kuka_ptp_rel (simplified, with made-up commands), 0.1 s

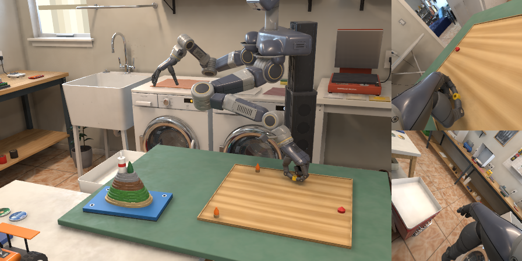R joints 39 75 -58 100 50 -98 43, 540 -174 243, 0 0 -100, 100 0 0, 96, tips 15 -12 123, 21 106 124, 4 106 125, -13 107 122, -28 104 102. L joints 20 72 117 117 -51 -40 -16, 39 538 18, 0 0 -100, 70 -71 0, 3, tips 18 -32 106, 18 -59 108, 7 -43 71, -10 -40 63, -21 -39 57. Torso joints 555. Base. Camera 403 1785 657, -1 -94 -33, -100 2 -3

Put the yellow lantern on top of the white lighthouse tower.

R: PTP_REL {A1 0.00, A2 -0.05, A3 -0.05, A4 -0.01, A5 -0.05, A6 0.05, A7 0.00}
L: PTP_REL {A1 -2.05, A2 3.12, A3 -1.37, A4 0.72, A5 -3.17, A6 0.42, A7 -0.16}
L: GRIP(0.0)
L: SET_little({little_x -0.5, little_y -0.1, little_z -1.8})
